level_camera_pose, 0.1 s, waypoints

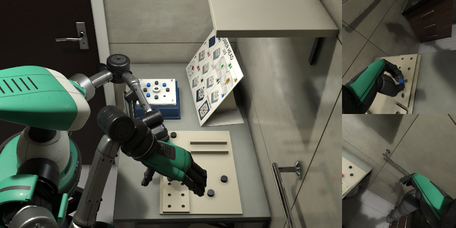R 8 669 491, 0 100 0, 100 0 1, 96, tips 15 -12 123, 21 106 124, 4 106 125, -13 107 122, -28 104 102. L 2 1095 830, 1 100 -2, -66 2 75, 9, tips 15 -34 124, 23 -59 125, 6 -58 125, -10 -40 61, -21 -40 55. Base. Camera 1154, 1 69 72, 100 -1 0
R502667373500600500600500501096t500500500i500500500m500500500r500500500l500500500 L500774457501600498434502575009t500500500i500500500m500500500r500500500l500500500 B500500500

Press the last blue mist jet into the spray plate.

L499766477502600498425502566000t500490497i499503499m500507497r500499497l500500498
